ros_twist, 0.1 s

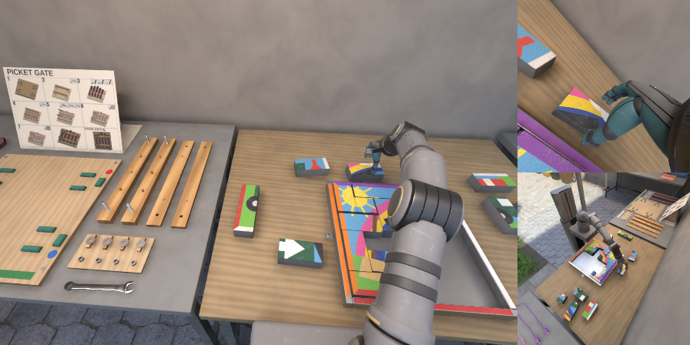R 670 -175 81, -2 0 -100, 100 -2 -2, 70, tips 13 -2 104, 18 80 106, 3 80 105. Base. Camera 21 164 670, 70 5 -71, 7 -100 0

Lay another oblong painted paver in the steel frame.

twist: {linear: {x: 0.015, y: -0.003, z: -0.045}, angular: {x: 0.01, y: -0.02, z: 0.21}}
gripper: {position: 0.070}
thumb: {thumb_x: 0.000, thumb_y: 0.000, thumb_z: 0.000}
index: {index_x: 0.000, index_y: 0.000, index_z: 0.000}
middle: {middle_x: 0.000, middle_y: 0.000, middle_z: 0.000}
cmd_vel: {linear: {x: 0.000, y: 0.000}, angular: {z: 0.00}}
